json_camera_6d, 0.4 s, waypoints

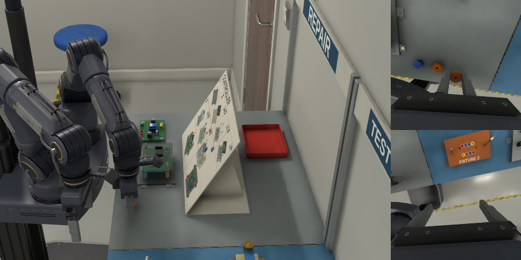R -272 216 1367, 0 83 55, -7 55 -83, 110. L -189 220 1653, 0 83 55, 14 55 -83, 26. Base. Camera 2002, 0 -83 -55
{"right": {"position": [-0.272, 0.216, 1.367], "rotation": [0.997, 0.042, -0.061, -0.074, 0.552, -0.830], "gripper": 0.110}, "left": {"position": [-0.189, 0.220, 1.653], "rotation": [0.989, -0.078, 0.122, 0.145, 0.545, -0.826], "gripper": 0.026}, "base": [0.000, 0.000, 0.000]}

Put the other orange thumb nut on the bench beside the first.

{"right": {"position": [-0.272, 0.216, 1.367], "rotation": [0.997, 0.041, -0.062, -0.074, 0.552, -0.831], "gripper": 0.110}, "left": {"position": [-0.191, 0.225, 1.652], "rotation": [0.999, -0.020, 0.036, 0.041, 0.551, -0.833], "gripper": 0.015}, "base": [0.000, 0.000, 0.000]}
